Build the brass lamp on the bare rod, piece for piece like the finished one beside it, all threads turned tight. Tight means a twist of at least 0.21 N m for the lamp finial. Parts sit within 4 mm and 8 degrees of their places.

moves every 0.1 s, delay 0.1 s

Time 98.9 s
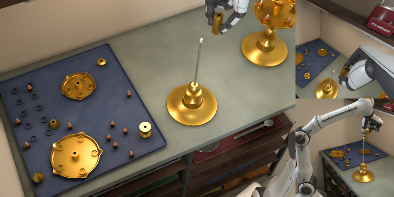C555 R550700452477596482433498574008t522546676i522586678m510564589r486561579l469560572e589685349

hold
hold
R491499495
R482500491
R479500490
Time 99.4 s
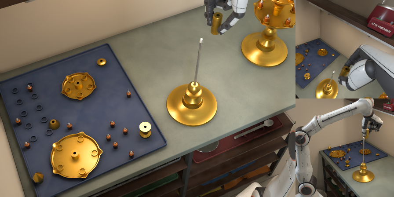C555 R547701451477596482433498574008t522546676i522586678m510564589r486561579l469560572e589685347

R482500492
R488502494
R495503497
R499504499
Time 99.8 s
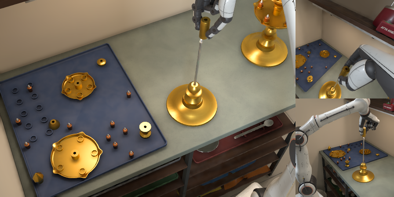C555 R540702448478596482433498574008t522546676i522586678m510564589r486561579l469560572e589685344

R500504499
R501503500
hold
R501500501
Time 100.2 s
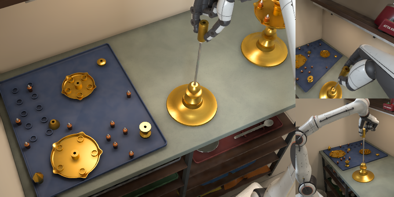C555 R540703448477596482433498574008t522546676i522586678m510564589r486561579l469560572e590685343

R500500501
hold
R499500500
R499501499
